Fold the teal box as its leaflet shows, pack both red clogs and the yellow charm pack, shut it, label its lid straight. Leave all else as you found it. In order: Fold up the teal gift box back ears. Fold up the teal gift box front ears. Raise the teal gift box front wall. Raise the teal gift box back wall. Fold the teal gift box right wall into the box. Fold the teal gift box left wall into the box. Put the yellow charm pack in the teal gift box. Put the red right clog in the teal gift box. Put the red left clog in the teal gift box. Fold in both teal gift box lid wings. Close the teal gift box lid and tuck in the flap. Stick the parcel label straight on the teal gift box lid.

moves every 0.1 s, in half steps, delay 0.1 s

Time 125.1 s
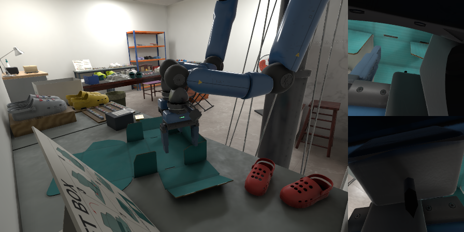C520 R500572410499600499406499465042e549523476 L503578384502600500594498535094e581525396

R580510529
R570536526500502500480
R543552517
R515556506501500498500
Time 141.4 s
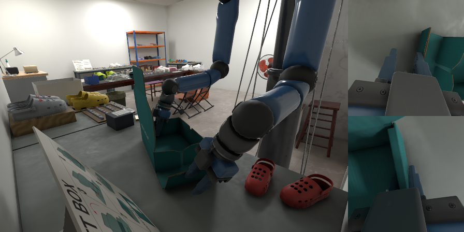C520 R474594442466593488466500594014e558527495 L509581348451583525468456584050e593527390

L474470563530500512515
L472488569530500512500
L472504569526500510500
L472510569519500506500
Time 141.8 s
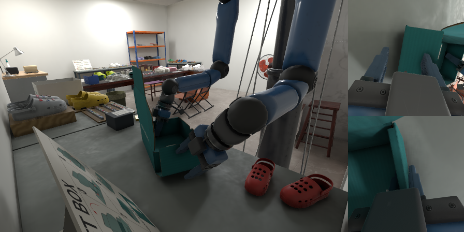C520 R474594442465593488466500594014e558527495 L503577363444572542473437572065e594527392

L473506565508502502496
L475498560494502499500
L477492556482500495495
L480494551475500491500
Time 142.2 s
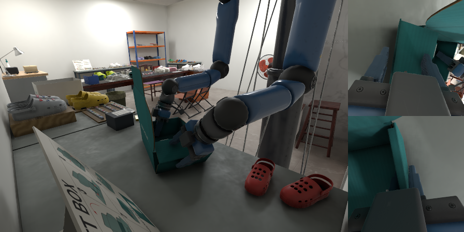C520 R474594442465593488466500594014e558527495 L498577376445573540472439574065e597528396

L483496543470500488500
L484500537468500487500
L487504532468500487496
L490514522468500487500
